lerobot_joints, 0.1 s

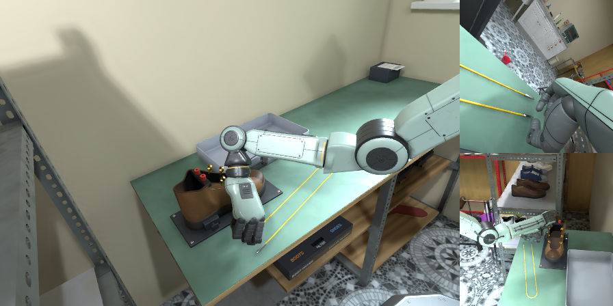R joints -9 39 54 39 -105 -131, 641 217 22, 20 24 -95, -78 63 0, 9, tips 22 36 128, 23 76 130, 8 52 90, -13 49 80. Torso joints 638. Base. Camera 352 628 622, 48 -68 -55, -85 -50 -13
{"j1.pos": -9.0, "j2.pos": 39.4, "j3.pos": 54.2, "j4.pos": 39.5, "j5.pos": -105.2, "j6.pos": -131.4, "grip.pos": 8, "thumb_x.pos": 22.3, "thumb_y.pos": 36.3, "thumb_z.pos": 128.3, "index_x.pos": 23.5, "index_y.pos": 76.1, "index_z.pos": 130.5, "middle_x.pos": 8.0, "middle_y.pos": 52.3, "middle_z.pos": 89.5, "ring_x.pos": -13.2, "ring_y.pos": 48.5, "ring_z.pos": 79.8, "t1.pos": 638.4, "forward.pos": 0.0, "left.pos": 0.0, "turn_left.pos": 0.0}

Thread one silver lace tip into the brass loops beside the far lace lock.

{"j1.pos": -7.9, "j2.pos": 38.3, "j3.pos": 54.9, "j4.pos": 39.2, "j5.pos": -105.7, "j6.pos": -132.4, "grip.pos": 8, "thumb_x.pos": 22.3, "thumb_y.pos": 36.2, "thumb_z.pos": 128.4, "index_x.pos": 23.7, "index_y.pos": 76.8, "index_z.pos": 130.1, "middle_x.pos": 7.9, "middle_y.pos": 52.4, "middle_z.pos": 89.6, "ring_x.pos": -13.2, "ring_y.pos": 48.5, "ring_z.pos": 79.9, "t1.pos": 638.4, "forward.pos": 0.0, "left.pos": 0.0, "turn_left.pos": 0.0}
